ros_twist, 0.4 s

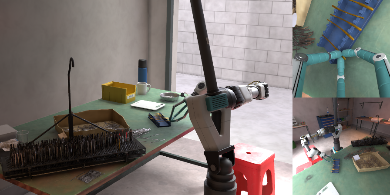R 607 -261 33, 31 68 -67, -28 -60 -75, 2, tips 0 -6 199, 7 4 200, -7 3 200. Base. Camera -1056 1460 843, 71 -65 -27, -67 -74 1

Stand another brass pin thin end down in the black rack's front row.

twist: {linear: {x: 0.002, y: 0.001, z: 0.009}, angular: {x: 0.00, y: 0.00, z: 0.00}}
gripper: {position: 0.000}
thumb: {thumb_x: 0.000, thumb_y: 0.004, thumb_z: 0.000}
index: {index_x: -0.003, index_y: 0.000, index_z: 0.001}
middle: {middle_x: 0.005, middle_y: -0.001, middle_z: 0.000}
cmd_vel: {linear: {x: 0.000, y: 0.000}, angular: {z: 0.000}}
